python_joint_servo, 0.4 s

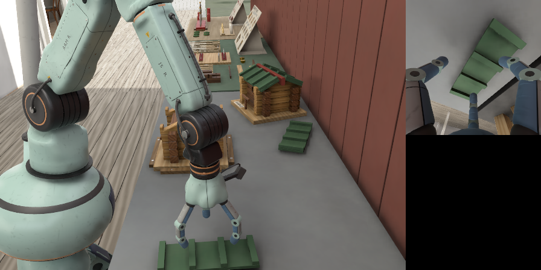R joints 56 26 119 14 32 42, 217 -353 62, 0 1 -100, -34 -94 -1, 104, tips 0 -60 147, 52 30 147, -52 30 147. Torso joints 264. Base. Camera -27 -947 604, 34 83 -43, 92 -40 -5
arm.servo_j([0.980, 0.448, 2.074, 0.250, 0.555, 0.733])
arm.gripper.move(0.104)
arm.move_thumb(0.000, -0.060, 0.147)
arm.move_index(0.052, 0.030, 0.147)
arm.move_middle(-0.052, 0.030, 0.147)
torso.move(0.264)
base.move(0.000, 0.000, 0.000)

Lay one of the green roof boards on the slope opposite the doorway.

arm.servo_j([0.974, 0.472, 2.098, 0.265, 0.499, 0.728])
arm.move_middle(-0.051, 0.030, 0.147)
